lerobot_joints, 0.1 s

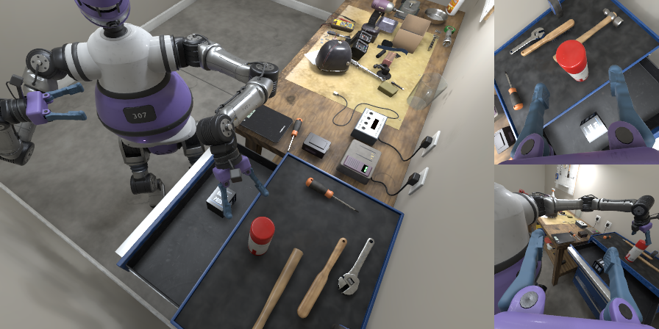R joints 44 34 -10 128 -59 70 -20, 327 -97 1246, -15 99 -7, 99 15 -1, 100. L joints 101 39 -83 78 59 -84 -121, 692 316 1165, 63 25 -74, 37 -93 0, 100. Torso joints 241. Camera 967 232 1816, -51 15 -85, 21 98 4
{"right_j1.pos": 43.8, "right_j2.pos": 34.0, "right_j3.pos": -10.1, "right_j4.pos": 127.6, "right_j5.pos": -59.1, "right_j6.pos": 69.8, "right_j7.pos": -20.0, "right_grip.pos": 100, "left_j1.pos": 101.4, "left_j2.pos": 38.6, "left_j3.pos": -83.5, "left_j4.pos": 78.1, "left_j5.pos": 59.1, "left_j6.pos": -83.8, "left_j7.pos": -120.5, "left_grip.pos": 100, "t1.pos": 240.6}

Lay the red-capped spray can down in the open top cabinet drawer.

{"right_j1.pos": 43.8, "right_j2.pos": 33.9, "right_j3.pos": -10.1, "right_j4.pos": 127.6, "right_j5.pos": -59.1, "right_j6.pos": 69.8, "right_j7.pos": -20.0, "right_grip.pos": 100, "left_j1.pos": 98.6, "left_j2.pos": 37.9, "left_j3.pos": -84.0, "left_j4.pos": 74.7, "left_j5.pos": 57.6, "left_j6.pos": -79.9, "left_j7.pos": -121.5, "left_grip.pos": 100, "t1.pos": 240.6}
